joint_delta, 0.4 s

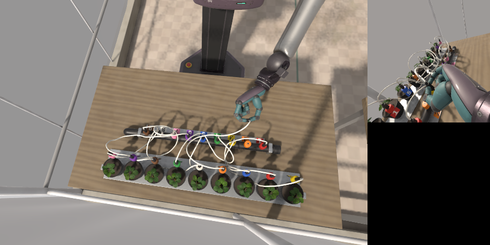R joints -83 91 -60 102 144 -11 29, 599 161 158, 87 16 -46, 19 -98 3, 1, tips 18 36 105, 18 57 107, 6 46 62, -10 44 55, -22 42 50. Torso joints 797. Base. Camera 865 16 909, -30 -11 -95, -15 99 -7

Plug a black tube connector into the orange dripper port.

R577631525284446344712499t502513493i503486489m500499501r500500500l500500500 T502 B500500500
